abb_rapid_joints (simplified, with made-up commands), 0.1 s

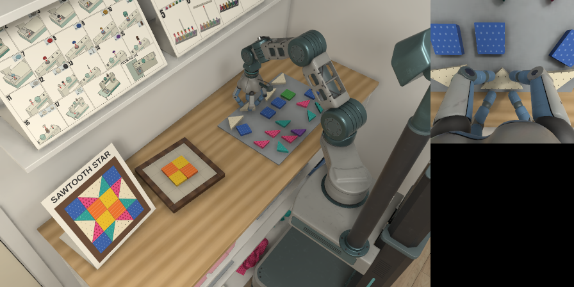R joints 46 -37 42 89 0 50 -54, 611 -196 35, 0 0 -100, 71 70 0, 46, tips 0 -33 157, 32 0 157, 0 32 157, -32 0 157. Torso joints 530. Base. Camera -102 852 1229, 43 -49 -76, -76 -65 -1
MoveAbsJ [46.4,-36.8,41.5,88.7,0.4,49.7,-54.4], v10, fine, tool0;
g_MoveTo 46.1;
Set_thumb [0.0,-32.7,157.3];
Set_index [32.4,0.0,157.3];
Set_middle [0.0,32.4,157.3];
Set_ring [-32.4,0.0,157.2];
Set_torso [530.1];
Set_base [0.0,0.0,0.0];

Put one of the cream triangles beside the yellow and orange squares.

g_MoveTo 40.3;
Set_thumb [0.0,-27.7,157.3];
Set_index [27.4,0.0,157.3];
Set_middle [0.0,27.5,157.3];
Set_ring [-28.4,0.0,157.2];
